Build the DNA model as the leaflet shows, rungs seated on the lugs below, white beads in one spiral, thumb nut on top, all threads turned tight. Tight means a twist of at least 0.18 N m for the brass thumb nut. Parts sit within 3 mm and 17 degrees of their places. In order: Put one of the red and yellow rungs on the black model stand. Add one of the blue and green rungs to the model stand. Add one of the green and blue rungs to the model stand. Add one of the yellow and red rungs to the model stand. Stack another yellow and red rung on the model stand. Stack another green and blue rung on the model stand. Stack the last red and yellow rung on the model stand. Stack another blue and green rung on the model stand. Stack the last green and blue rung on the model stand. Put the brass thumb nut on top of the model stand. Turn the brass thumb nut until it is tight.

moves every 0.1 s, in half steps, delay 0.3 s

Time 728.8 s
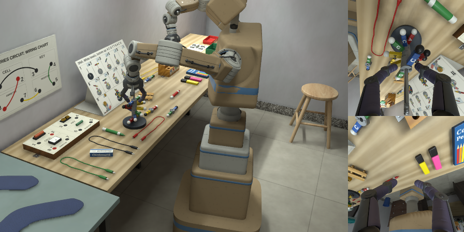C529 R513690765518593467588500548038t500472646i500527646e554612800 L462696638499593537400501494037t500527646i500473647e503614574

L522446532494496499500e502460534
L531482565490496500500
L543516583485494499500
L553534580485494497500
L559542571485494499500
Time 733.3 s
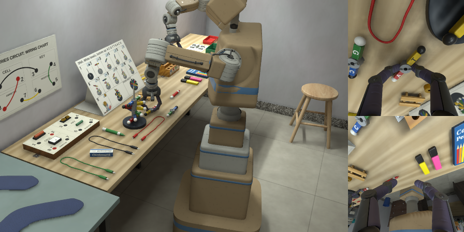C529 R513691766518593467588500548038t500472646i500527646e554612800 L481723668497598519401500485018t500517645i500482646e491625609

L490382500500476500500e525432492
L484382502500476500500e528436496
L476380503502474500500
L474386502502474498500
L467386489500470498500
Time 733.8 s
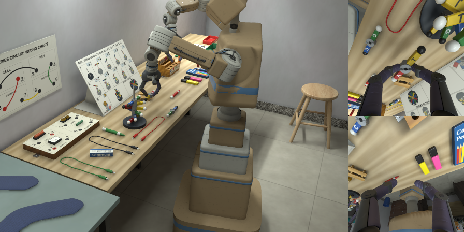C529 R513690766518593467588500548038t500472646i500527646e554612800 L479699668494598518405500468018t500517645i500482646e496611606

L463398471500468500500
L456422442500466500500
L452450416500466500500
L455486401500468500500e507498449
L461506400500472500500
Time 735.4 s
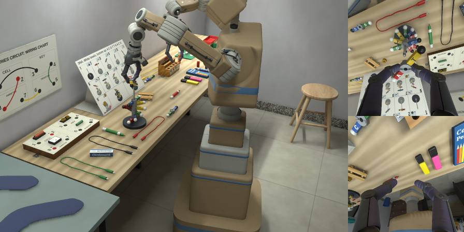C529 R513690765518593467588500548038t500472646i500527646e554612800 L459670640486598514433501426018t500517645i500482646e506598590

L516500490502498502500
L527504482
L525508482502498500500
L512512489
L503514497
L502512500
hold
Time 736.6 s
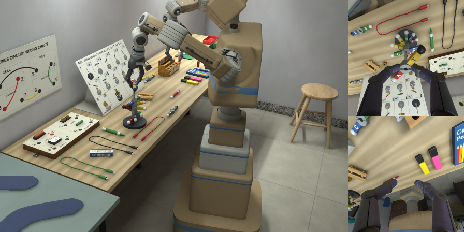C529 R513690765518593467588500548038t500472646i500527646e554612800 L462674638486598515434502425018t500517645i500482646e506600584

L503558497
L504552499e486524501
L504536499
L502522500
L502514498
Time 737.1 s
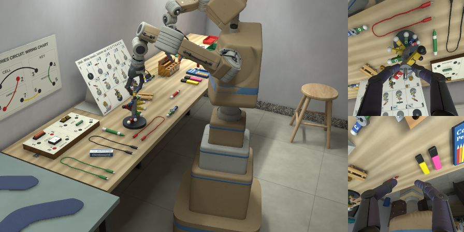C529 R513690765518593467588500548038t500472646i500527646e554612800 L462686638486598514434502425018t500517645i500482646e503605583

hold
hold
hold
Lt500489496i500518493
Lt500499500i500501500
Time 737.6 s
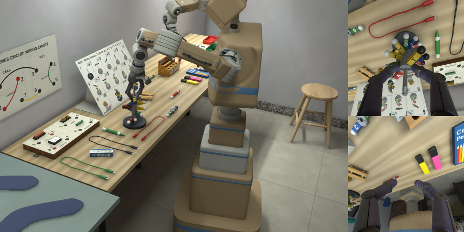C529 R513690765518593467588500548038t500472646i500527646e554612800 L462691638486598515434502425019t500517646i500482646e501608583

Lt500502500i500498500
Lt500504500i500496500
Lt500508500i500493500
Lt500508500i500493500
Li500496500
hold
R492498500502504502500 L509488494
R474500502507508505500 L519470485
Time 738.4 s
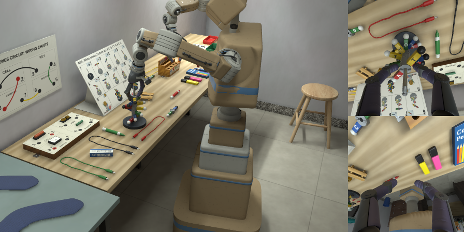C529 R513690765518593467588500548038t500472646i500527646e554612800 L462691638486598515434502425034t500525646i500474647e501608583

R450502505514516507500 L522446472
R430504508520522508500 L519424459
R416506509525526509500 L498418453
R408508508527528510500 L463424453498500500500
R404510509527530510500 L442440462
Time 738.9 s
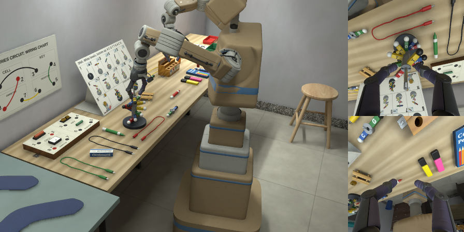C529 R508691766514594470590500543038t500472646i500527646e551612797 L465685635486598515434502425038t500528646i500473647e504605580

R406514511526530508500 L447456473
R416528511524532507500 L468472485498500502500
R436552506520532506500 L488488492
R458564505515528503500
R480556504509518502500
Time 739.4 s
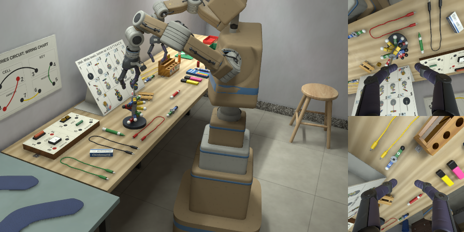C529 R482695770503600492599499517038t500472646i500527646e533614778 L456668625486598514434501425038t500528646i500473647e508599580

R496538501503510503500
R502520502500506502500 L504496501
R504508501
hold
hold
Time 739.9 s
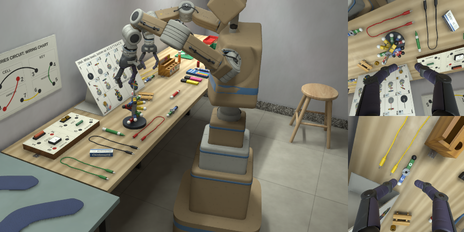C529 R474707771500600500600500500038t500472646i500527646e527622773 L455668624485598514434500425038t500528646i500473647e509599580

hold
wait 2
L505498503
R506496501
hold
hold
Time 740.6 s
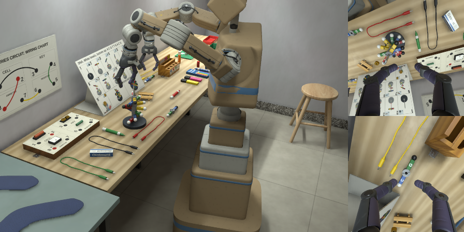C529 R474709771500600500600500498038t500472646i500527646e527623773 L455668624485598514434500425038t500528646i500473647e509598580

hold
R504518501
R505540503
R505552503
R505552503
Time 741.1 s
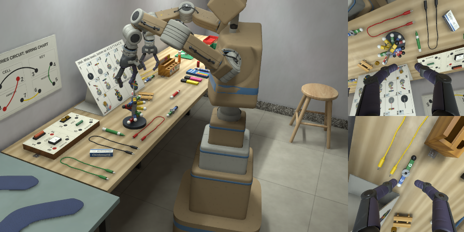C529 R474708771500600500600500498038t500472646i500527646e527623774 L455668624485598514434500425038t500528646i500473647e509598580

R504546501
R504536501
R504520499
hold
hold
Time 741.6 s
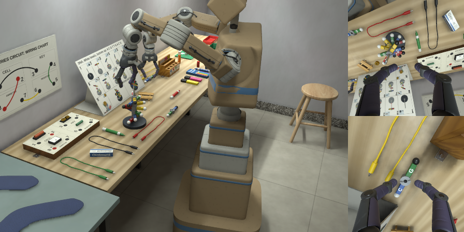C529 R474722772500600500600500498038t500472646i500527646e526630774 L455668624485598514434500425038t500528646i500473647e509599580

Rt500506500i500495501
Rt500512500i500489501
Rt500513500i500488500
Rt500504499i500495498
Rt500510495i500484493
Rt500518491i500472486
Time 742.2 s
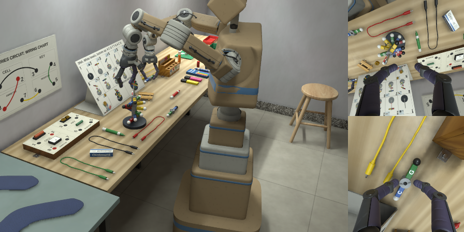C529 R474723772500600500600500498028t500478646i500523647e526632774 L455668624485598514434500425038t500528646i500473647e509598580

Rt500523489i500467483
hold
hold
R504476499500504500500
R504450499500510500500
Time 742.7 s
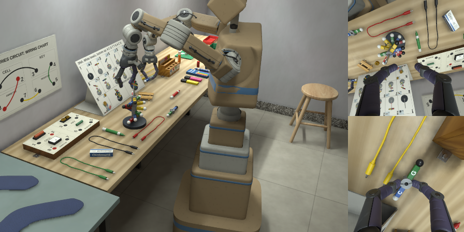C529 R474723772500600500600500498019t500483645i500518646e526632774 L455668624485598514434500425038t500528646i500473647e509598580

R505422497500520500500
R506408492500526500500
R509412484500532500500
R514432478500536500500
R513454475500538500500e504472489
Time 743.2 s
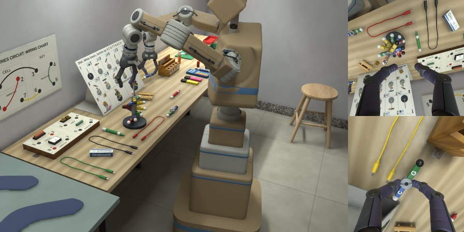C529 R474715772500600500600500491019t500483645i500518646e527627775 L455668624485598514434500425038t500528646i500473647e509598580

R513466475500538500500e503472487
R514470472500538500500e501474485
R514470470500540500500e501478485
R514470470500540500500e500478484
R514470470500538500500e502478483
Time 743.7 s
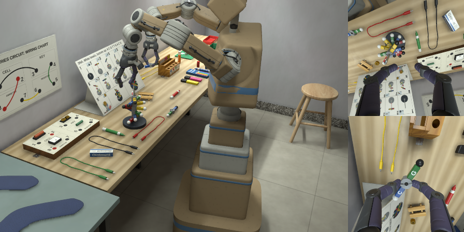C529 R476698766499600501591501458019t500483645i500518646e530616774 L455668624485598514434500425038t500528646i500473647e508598580

R512472473498538500500e502478483
R512472473498540500500e502478481
R512470473500540500500e502478481
R514470470500538500500e501478479
R514470472500538500500e501480479
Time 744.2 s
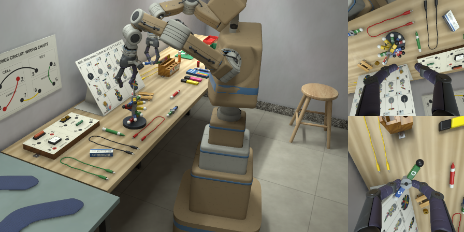C529 R479691758499600501571501429019t500483645i500518646e532609771 L455668624485598514434500425038t500528646i500473647e508599580

R514470472500538498500e503480477
R512470473498538498500e503480477
R512470473500538500500e503482479 L502498502
R512472473500538500500e501486479
R512470473500538500500e503482477
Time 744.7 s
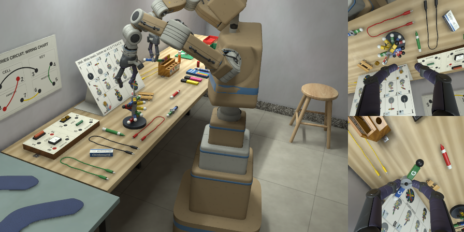C529 R481685752500600501546501411019t500483645i500518646e533604768 L455668624485598514434500425038t500528646i500473647e508598580

R512472473500538500500e504480474
R512470473500540500500e506480472
R514470472500540500500e503486475
R512470473500538500500e503486475
R513472475500536500500e504484472
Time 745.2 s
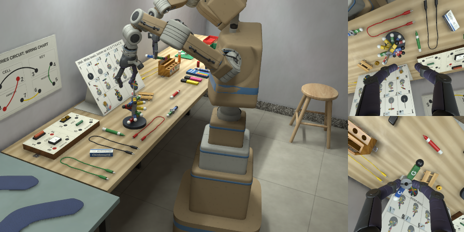C529 R483678744500600501513501401019t500483645i500518646e535598763 L455668624485598514434500425038t500528646i500473647e508598580

R513474475500536500500e506484472
R510478481500528500500e505488476
R507484486500520500500e502492481
hold
R504496499
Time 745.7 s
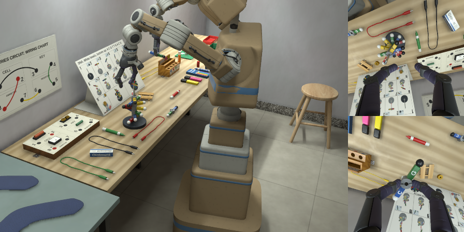C529 R486671737500600502480502402019t500483645i500518646e537593758 L455668624485598514434500425038t500528646i500473647e508599581

hold
hold
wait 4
B500502500
B501509500
R502498502 B502519500
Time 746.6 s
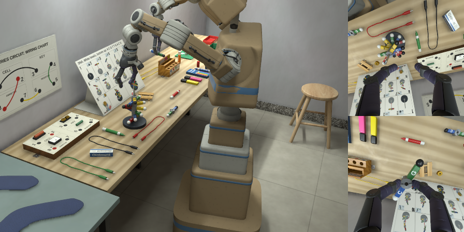C529 R486669735501600502471502404019t500483645i500518646e538592756 L455668624485598514434500425038t500528646i500473647e508599581

B503529500
B504538501
B505546501
B506554500
B507562500
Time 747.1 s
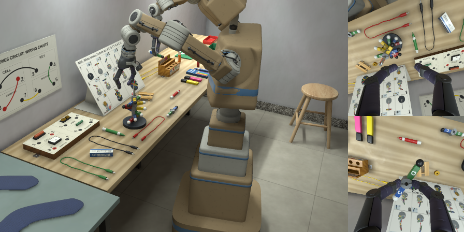C529 R484669729501600502471502404019t500483645i500518646e536592749 L453668618485598513434500425038t500528646i500473647e506599574

B507566501
B507570501
R504498499 B507573501
B508572500
B508573501
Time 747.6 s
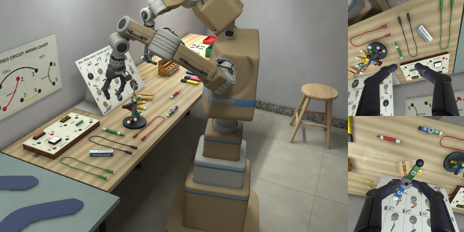C529 R475669702501600502471502404019t500483645i500518646e527592722 L444668591485598514434500425038t500528646i500473647e498598547

B507571501
B506565501
B506562500
B506553500
B505546500
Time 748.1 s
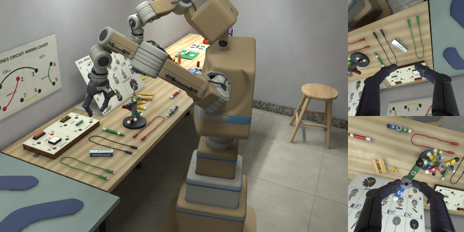C529 R463669666501600502472502404019t500483645i500518646e515592687 L433668555485598514434501425038t500528646i500473647e487599512

B504537501
B503528501
B502517500
hold
hold
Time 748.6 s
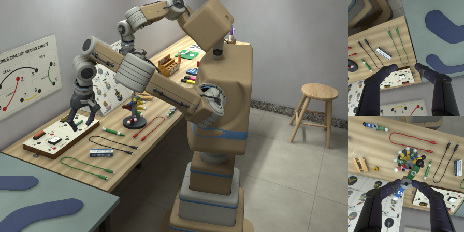C529 R456669641501600502472502404019t500483645i500518646e508592662 L425668530485598514434500425038t500528646i500473647e479598486

hold
B500500500
hold
hold
hold
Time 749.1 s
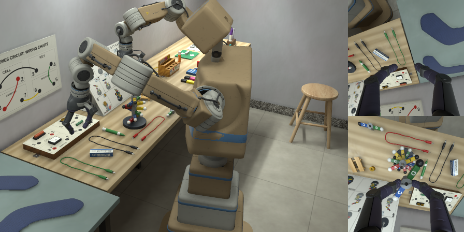C529 R455669637501600502472502404019t500483645i500518646e506592658 L424668526485598513434500425038t500528646i500473647e478598482

hold
R520502506498498500500
R535506509498494500500
R541510511496494501500
R537510508498494500500
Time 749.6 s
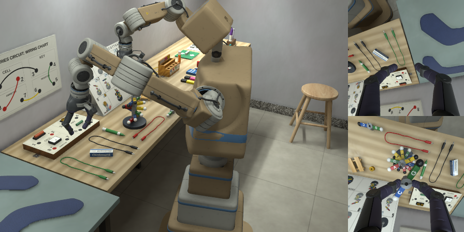C529 R454669636501600502472502404019t500483645i500518646e506592659 L424668525485598514434500425038t500528646i500473647e478599482

R524510505
R511510502
R504512501
R502510502
R502506502
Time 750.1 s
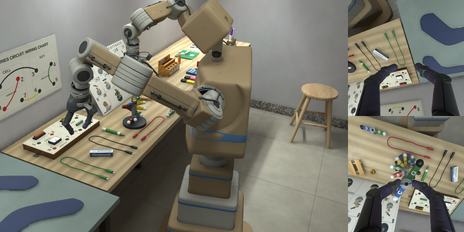C529 R462672638500600501476501403019t500483645i500518646e509592667 L424668525485598514434500425038t500528646i500473647e478599482

hold
hold
R504504499498500498500
hold
R504506499
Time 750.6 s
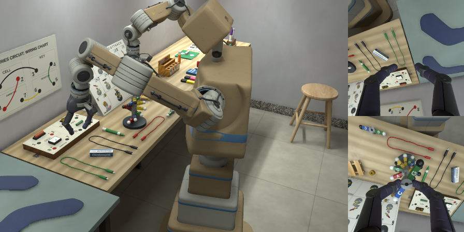C529 R462673638500600501476501403018t500483645i500518646e509593667 L424668525485598514434500425038t500528646i500473647e478599482

R504512499500500500500
hold
hold
hold
R496496501i500468485
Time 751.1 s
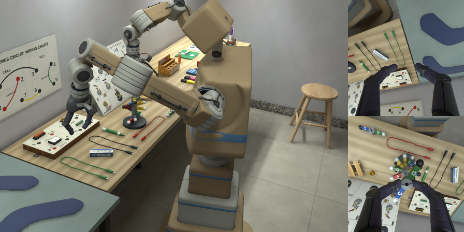C529 R462674638500600500476500403018t500484645i500518646e508593667 L424668525485598514434500425038t500528646i500473647e477599482

R488486503496500499500
R477486507494500499500
R474490510493500497500
R483496508496500499500
hold
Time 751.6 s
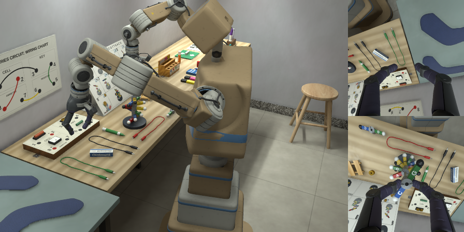C529 R461673638501600499476500403019t500484645i500519646e508593666 L424668525485598514434500425038t500528646i500473647e477599482

R502498502
hold
hold
hold
hold
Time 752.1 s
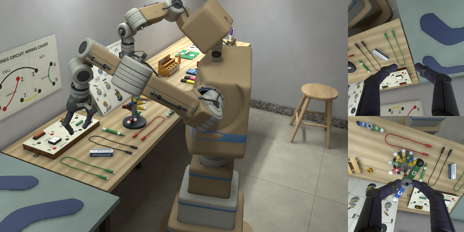C529 R457672639502600496476497403019t500484645i500519646e507594665 L424668525485598514434500425038t500528646i500473647e478598482

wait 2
R520498500498500502500
R534498499497500503500
R533502501497500503500
R521506502
R510510500498500500500
R504510499
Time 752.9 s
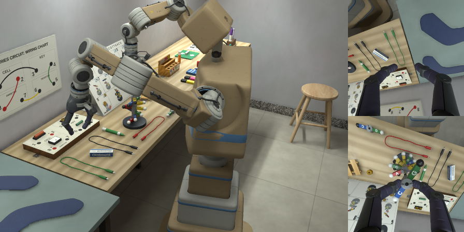C529 R461672639500600495476495403019t500484645i500519646e509594671 L424668525485598514434500425038t500528646i500473647e478598482

R502506500
hold
R504498501
hold
R502502502
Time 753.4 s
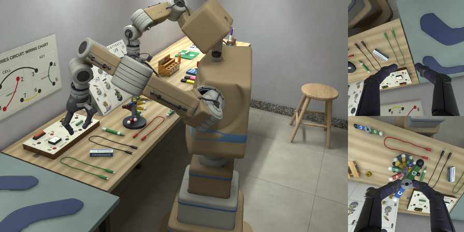C529 R462674639500600494476494403019t500484645i500519646e509595672 L424668525485598514434500425038t500528646i500473647e478599482

R502520500i500467483
R502540500
R504550501e485522505
R504546501
R504532501
R502518502
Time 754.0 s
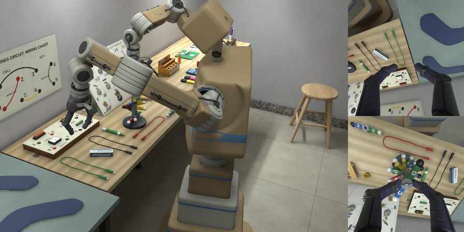C529 R462680639500600494476494403019t500484645i500519646e508597673 L424668525485598514434500425038t500528646i500473647e478599482

hold
R502500500
hold
hold
Rt500516493i500474489
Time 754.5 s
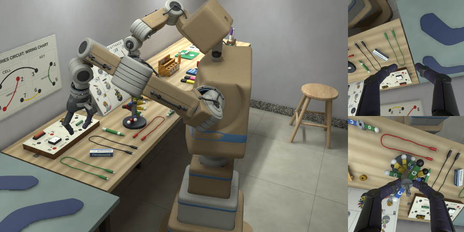C529 R462687639500600494476494403019t500483645i500519646e506600675 L424668525485598514434500425038t500528646i500473647e478598482

Rt500506498i500491497
Rt500499500i500501500
Rt500497500i500503500
R502500502t500495500i500504500
Rt500492500i500507500
Rt500493501i500505500
hold
R504494499
R510472498500498500500
